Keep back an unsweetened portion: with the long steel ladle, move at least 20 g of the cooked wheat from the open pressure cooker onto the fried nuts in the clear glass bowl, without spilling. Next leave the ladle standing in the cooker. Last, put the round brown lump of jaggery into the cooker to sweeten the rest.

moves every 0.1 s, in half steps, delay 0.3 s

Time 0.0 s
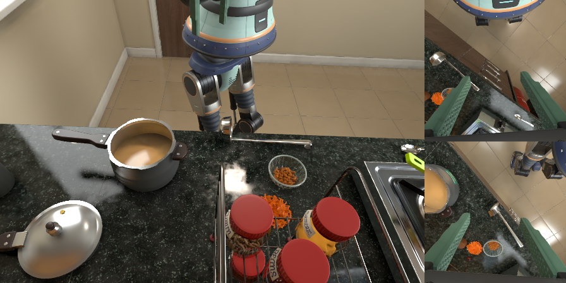C549 R501571401500600499571501570080e434526423 L564558446500600501571500570080e608510500

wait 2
R500502496500504498500
R500504492502510496500e496510494
R501506488502518494500e495518490
R501508482502524494500e493524486
R501512478504530492500e493528484
R504516472507536490500e491536479
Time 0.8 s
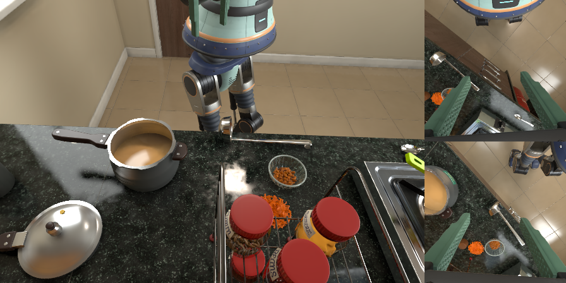C549 R501572400503600500576498564080e433528422 L564558446500600501571500570080e608510500

R504520468509542490500e493542474
R506526466511546491500e496548470
R512532465511550491500e498552468
R516536463514554493500e504554464
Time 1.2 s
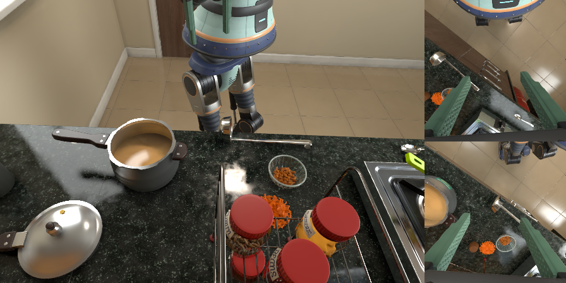C549 R501576394510599503590490542080e432536417 L564558446500600501571500570080e608510500

R520540463516556495500e512558459
R526546463518558497500e516562457
R534552466520560499500e525558455
R542554468520560503500e533558452
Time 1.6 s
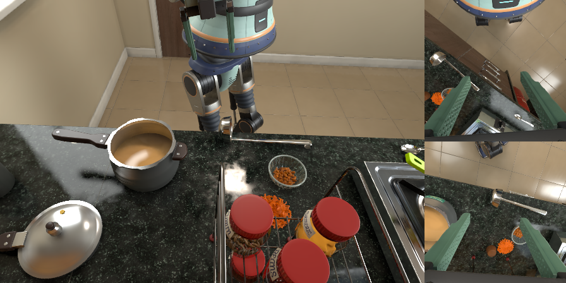C549 R505584386518598509598481501080e432548409 L564558446500600501571500571080e608510500

R550556471520560507500
R555558475519560511500
R559558481517558513500e555548453
R565556486513558517500e559534457
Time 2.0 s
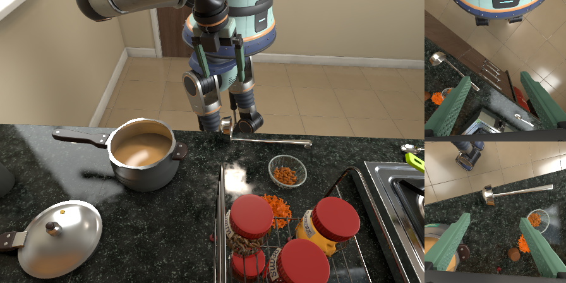C549 R514596379522596514588487455080e439561399 L564558446500600501571500570080e608510500

R569552488509556519500e566528460
R571550492505552520500e572524462
R570548494501552522500e574516466
R570540496495552522500e576508470
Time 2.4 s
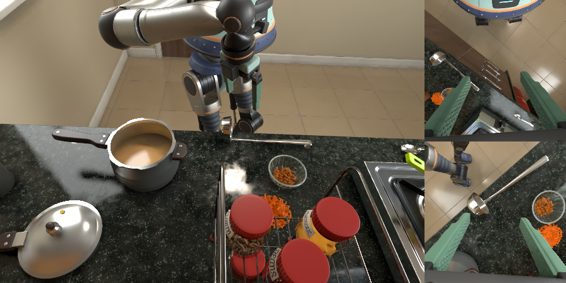C549 R528608375517597517561503421080e453570389 L564558446500600501571500571080e608510500

R566534498489548519500e575504476
R562528498485544517500e577498480
R560524495483544515500e575490484
R556518495479542513500e575486488
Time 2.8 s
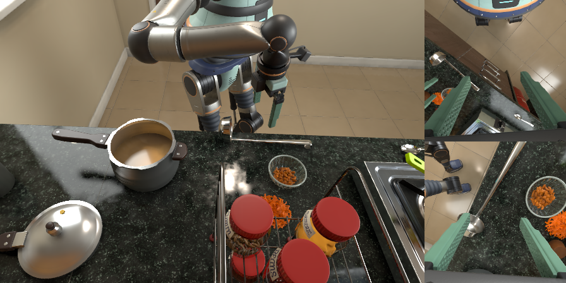C549 R543617374506599509527507404080e471573382 L564558446500600501571500570080e608510500

R550512495475538511500e564488494
R544506493475534509500e558486497
R541504490476530505500e554478499
R535502490476526503500e544480500
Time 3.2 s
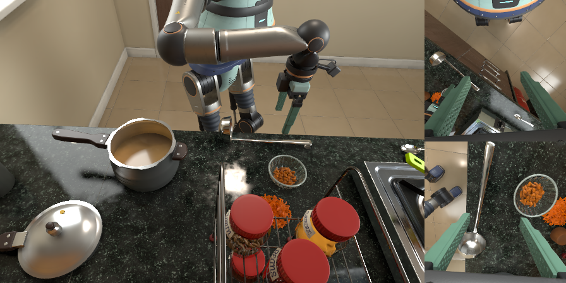C549 R555621373496600494496494400080e487571379 L564558446500600501571500570080e608510500

R531496492478522501500e540486502 Le500498500
R524494493482518499500e536488504
R520498495486514499500e526488503
R514500495488510499500e520490501
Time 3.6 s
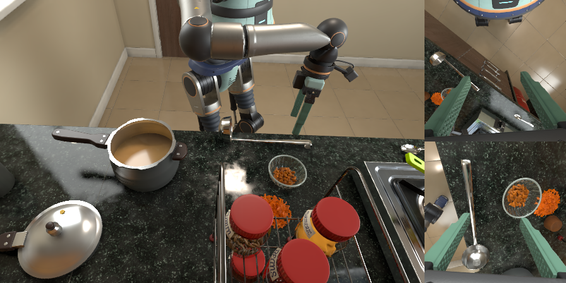C549 R563621371490597478476476406080e498567379 L564558446500600501571500570080e608511500

R508496496492506500500
R504496498496504500500
hold
hold
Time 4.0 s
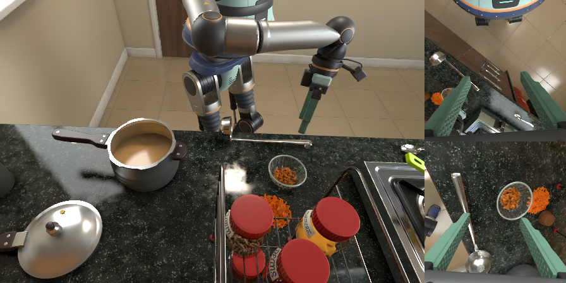C549 R567621370489595470468468411080e503564380 L564558446500600501571500571080e608510500

hold
R498510498500498500460
R496522494500498500460
R495538486500500498460
R495554480500500498460
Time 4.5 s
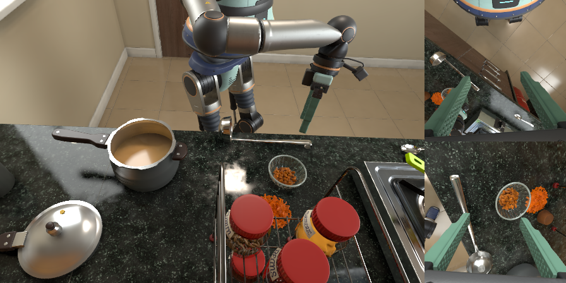C549 R567621369488594469467467411080e503565380 L564558446500600501571500570080e608510500

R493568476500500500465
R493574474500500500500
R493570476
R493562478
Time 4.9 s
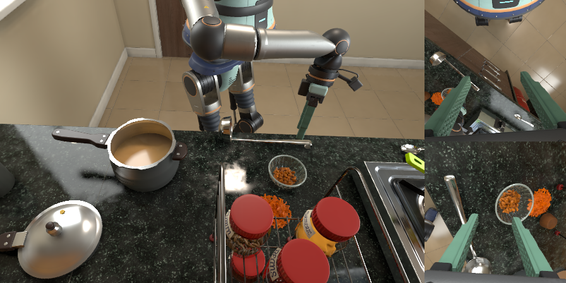C549 R566631366489595469468468411045e501570380 L564558446500600501571500570080e608510500

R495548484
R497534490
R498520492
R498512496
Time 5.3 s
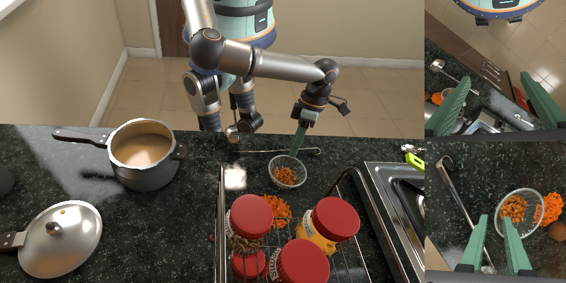C549 R564645361489595470468468411024e501575380 L564558446500600501571500570080e608510500

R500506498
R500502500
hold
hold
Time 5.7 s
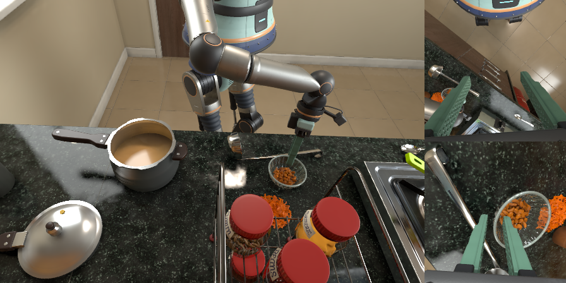C549 R564649359489595469468467411024e501577381 L564558446500600501571500570080e608510500

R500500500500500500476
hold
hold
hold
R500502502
